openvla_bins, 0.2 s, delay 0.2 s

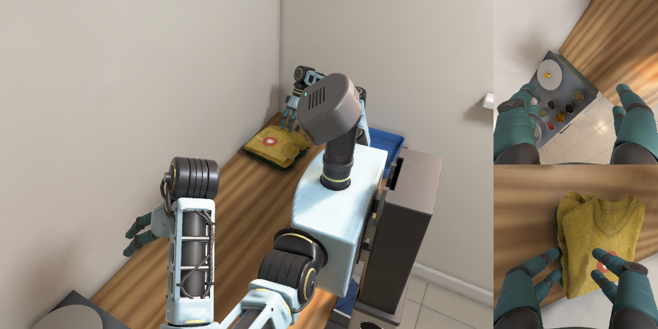R 183 -156 1598, -23 92 33, -55 16 -82, 46, tips 18 -31 131, 19 31 131, -19 31 131, -19 -31 131. L -160 157 745, -35 61 71, 93 15 33, 112, tips 19 66 131, 19 -66 131, -19 -66 131, -19 67 131. Base. Camera 987, -4 -77 -63

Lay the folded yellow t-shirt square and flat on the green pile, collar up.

128 130 130 128 128 128 106 128 128 128 128 128 128 128 128 128 128 128 128 128 128 128 128 128 128 255 128 128 128 128 128 128 128 128 128 128 128 128 128 128 128
